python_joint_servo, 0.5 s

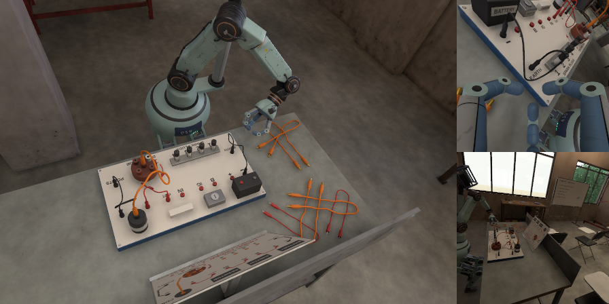R joints -51 17 112 -51 87 -126, 329 150 101, 26 -77 -59, -93 -37 7, 32, tips 0 -24 132, 21 12 132, -21 13 133. Torso joints 128. Base. Camera 1020 -379 1047, -52 33 -79, 43 90 10
arm.servo_j([-0.897, 0.302, 1.963, -0.882, 1.516, -2.200])
arm.gripper.move(0.032)
arm.move_thumb(0.000, -0.024, 0.132)
arm.move_index(0.021, 0.012, 0.132)
arm.move_middle(-0.021, 0.013, 0.133)
torso.move(0.128)
base.move(0.000, 0.000, 0.000)

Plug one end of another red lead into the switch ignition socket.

arm.servo_j([-0.886, 0.298, 1.947, -0.873, 1.517, -2.147])
arm.move_middle(-0.021, 0.012, 0.132)
